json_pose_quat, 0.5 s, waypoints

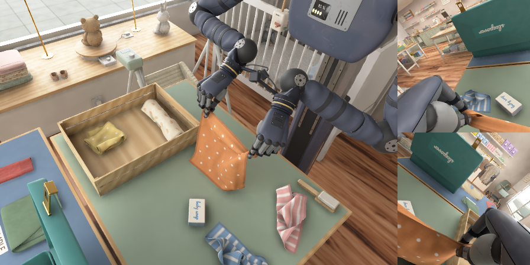R 418 -134 1014, 27 0 -96, 96 -1 27, 0, tips 13 41 125, 16 52 126, 7 45 63, -10 43 56, -22 42 51. L 430 65 1015, 32 -10 -94, -80 -56 -21, 0, tips 12 -41 125, 17 -52 126, 6 -45 63, -10 -43 56, -22 -42 51. Base. Camera 872 329 1604, -46 -51 -72, -76 65 3
{"right": {"position": [0.418, -0.134, 1.014], "rotation": [0.096, 0.703, 0.698, 0.094], "gripper": 0.000, "thumb": [0.013, 0.041, 0.125], "index": [0.016, 0.052, 0.126], "middle": [0.007, 0.045, 0.063], "ring": [-0.010, 0.043, 0.056], "little": [-0.022, 0.042, 0.051]}, "left": {"position": [0.430, 0.065, 1.015], "rotation": [0.032, -0.866, 0.469, -0.169], "gripper": 0.000, "thumb": [0.012, -0.041, 0.125], "index": [0.017, -0.052, 0.126], "middle": [0.006, -0.045, 0.063], "ring": [-0.010, -0.043, 0.056], "little": [-0.022, -0.042, 0.051]}, "base": [0.000, 0.000, 0.000]}

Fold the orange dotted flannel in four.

{"right": {"position": [0.359, -0.130, 0.983], "rotation": [0.122, 0.699, 0.696, 0.112], "thumb": [0.018, 0.062, 0.117], "index": [0.021, 0.031, 0.116], "little": [-0.021, 0.041, 0.051]}, "left": {"position": [0.371, 0.070, 0.983], "rotation": [0.043, -0.861, 0.467, -0.196], "thumb": [0.017, -0.062, 0.117], "index": [0.020, -0.031, 0.117], "middle": [0.006, -0.044, 0.064], "little": [-0.021, -0.041, 0.051]}}
